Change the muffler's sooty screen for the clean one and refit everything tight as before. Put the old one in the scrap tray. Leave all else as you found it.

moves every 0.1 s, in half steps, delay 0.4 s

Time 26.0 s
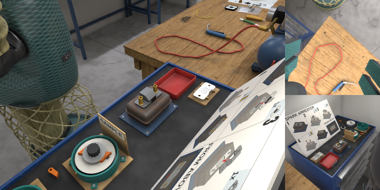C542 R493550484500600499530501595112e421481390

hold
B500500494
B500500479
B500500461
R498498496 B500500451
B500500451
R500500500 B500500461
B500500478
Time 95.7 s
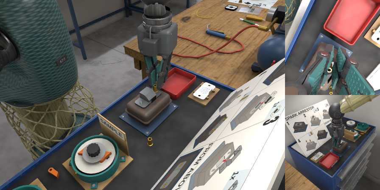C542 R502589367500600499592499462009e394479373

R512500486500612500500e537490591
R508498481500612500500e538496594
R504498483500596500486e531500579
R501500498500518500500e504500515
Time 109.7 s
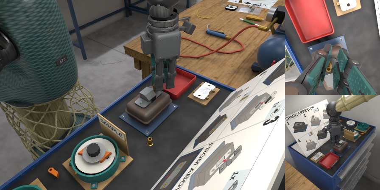C542 R506589363500600500515500401011e402477392

R485500514502384501500e461514398
R485500511502392501500e465518403
R488500506502432501500
hold
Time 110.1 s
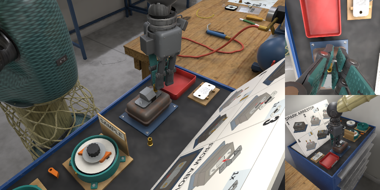C542 R505589365500600499556499417009e400477388

R498500499
hold
R501500498500508500510
R508500496500546500505
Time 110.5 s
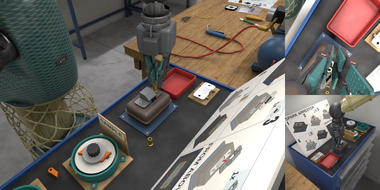C542 R502589367500600499594499466009e393479370

R515500493500588500500e529486571
R516500491500608500500e536486585
R513500485500614500500e537490591
R509498480501614498500
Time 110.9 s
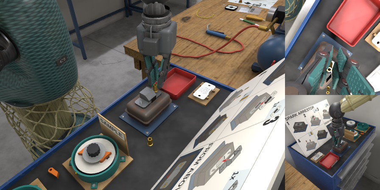C542 R502589367500600500592500460016e393479370

R504498483500596500486
R501498498500516500500e506500516
R498500511498434499500e476500447
R493500517498394499500e464502415
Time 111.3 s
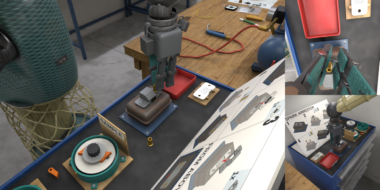C542 R505589364500600500534500406014e400477387

R488500518500384500500e462508404
R484500516502384501500e461514398
R483500510502394501500e464520400
R489500505502434501500
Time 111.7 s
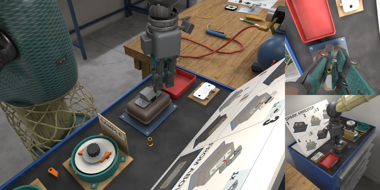C542 R505589364500600499538499407009e402477392

R497500501502484501510
R506500495502544501505
R514498490502590501500e529486571
R517498490500610500500e535486587
